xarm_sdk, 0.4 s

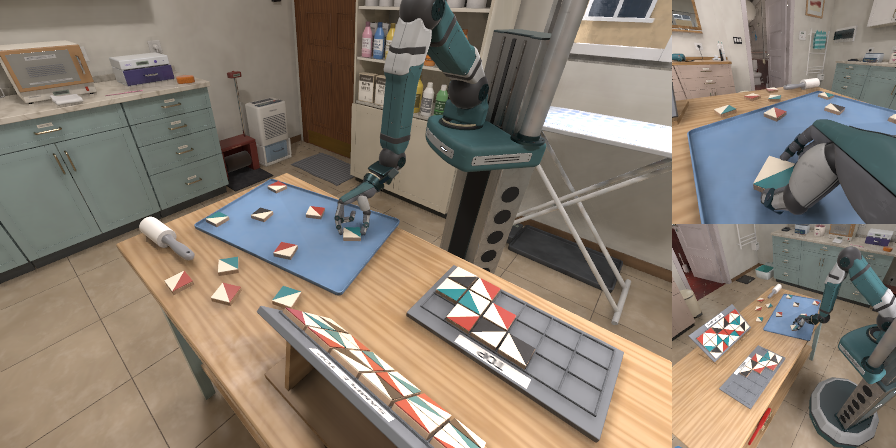R 470 278 21, 11 63 -77, 98 -18 -1, 28, tips 15 16 124, 15 75 125, 6 44 70. Base. Camera 615 986 554, -12 -81 -58, -99 15 -1
arm.set_servo_cartesian([470.1, 277.7, 20.7, -179.6, -39.5, 79.3])
arm.set_gripper_position(251)
arm.move_thumb(15.2, 16.2, 124.2)
arm.move_index(15.2, 75.4, 125.4)
arm.move_middle(6.4, 43.7, 69.9)
base.move(0.0, 0.0, 0.0)

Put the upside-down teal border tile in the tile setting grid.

arm.set_servo_cartesian([455.5, 297.8, 56.8, -179.6, -40.0, 82.2])
arm.set_gripper_position(110)
arm.move_thumb(16.2, 37.6, 120.3)
arm.move_index(17.3, 54.9, 120.5)
arm.move_middle(6.4, 43.8, 65.0)
base.move(-0.1, 0.0, 0.0)
